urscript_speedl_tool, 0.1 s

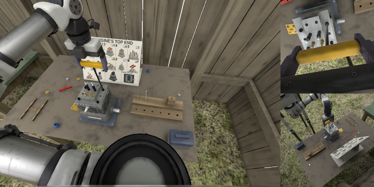R -197 350 391, 2 100 0, 98 -2 -17, 99. Base. Head 0 54. Camera 693, 0 81 59, 100 0 0

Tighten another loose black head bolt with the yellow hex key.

speedl(in_tool([-0.003, 0.002, -0.070, 0.01, 0.04, -0.17]), a=5)
rq_move(48)
set_base([0.000, 0.000, 0.00])
set_head([0.00, 0.00])
